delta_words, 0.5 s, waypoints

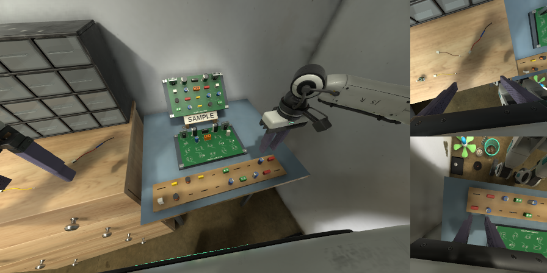R 234 413 305, -1 100 1, -97 0 -26, 36. L -383 294 131, 0 100 0, 99 0 14, 128. Base. Head -8 49. Camera 1331, 0 75 66, 100 0 0

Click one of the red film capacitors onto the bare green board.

R right 24 down 20 near 19 tipaway 0 L right 0 tipaway 0 B500500500
